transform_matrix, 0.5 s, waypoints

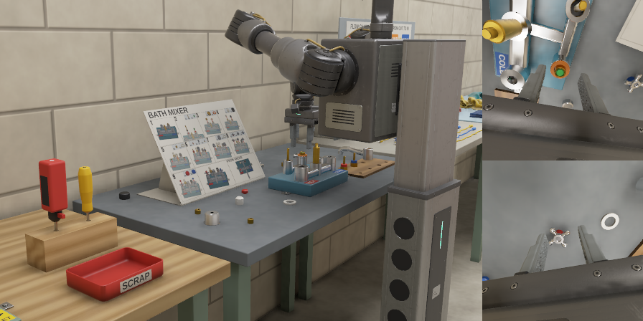R 558 -320 916, 0 0 -100, -78 -62 0, 46. L 349 -31 945, 0 0 -100, 99 15 0, 50. Base. Camera -792 1430 1304, 68 -70 -22, -71 -70 1
right matrix: 0.620 -0.784 0.000 0.558 -0.784 -0.620 -0.005 -0.320 0.004 0.003 -1.000 0.916; gripper: 0.046
left matrix: -0.150 0.989 -0.001 0.349 0.989 0.150 0.003 -0.031 0.003 -0.001 -1.000 0.945; gripper: 0.050
base: 0.000 0.000 0.000

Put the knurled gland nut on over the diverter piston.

right matrix: 0.864 -0.503 0.000 0.537 -0.503 -0.864 -0.003 -0.251 0.001 0.002 -1.000 0.909
left matrix: -0.150 0.989 0.001 0.383 0.989 0.150 -0.011 0.065 -0.011 -0.001 -1.000 0.992
